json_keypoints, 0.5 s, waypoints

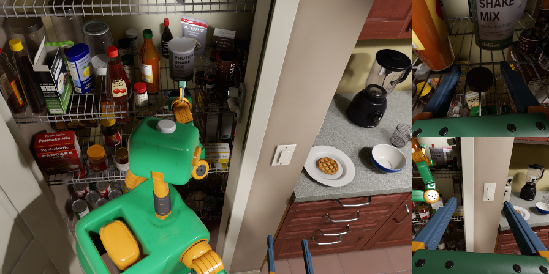R 259 -276 1362, 64 76 -7, 76 -65 -5, 80. L 379 427 1316, 42 84 -35, 89 -45 1, 67. Camera -189 -448 2213, 43 51 -74, 80 -60 5
{"right": {"points": [181.4, -367.5, 1370.3, 220.5, -243.7, 1364.7, 296.6, -308.3, 1359.4]}, "left": {"points": [328.6, 326.6, 1357.1, 418.2, 407.5, 1315.8, 340.6, 446.6, 1315.3]}}

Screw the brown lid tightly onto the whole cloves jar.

{"right": {"points": [181.7, -367.3, 1370.4, 220.8, -243.4, 1364.6, 296.9, -308.1, 1359.5]}, "left": {"points": [326.4, 326.6, 1347.9, 415.6, 407.9, 1306.4, 337.6, 446.3, 1305.2]}}
